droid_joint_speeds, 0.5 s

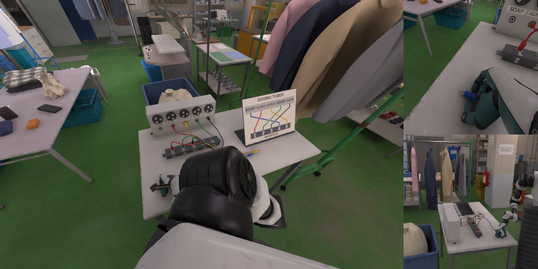R joints -38 13 122 -16 -47 83, 279 -301 817, 35 30 -89, 58 -81 -4, 14, tips 17 26 107, 17 67 107, 6 44 74, -10 40 66, -22 39 60. Torso joints 408. Base. Head -76 46. Camera 11 -82 1512, 17 -67 -72, -97 -25 1

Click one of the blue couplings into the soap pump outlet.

[0.00, 0.00, 0.00, 0.00, 0.00, 0.00, 0.94, 0.000, 0.009, 0.001, 0.001, -0.014, 0.001, 0.000, 0.000, 0.000, 0.000, 0.000, 0.000, 0.000, 0.000, 0.000, 0.000, 0.000, 0.000, 0.000, 0.00, 0.00]
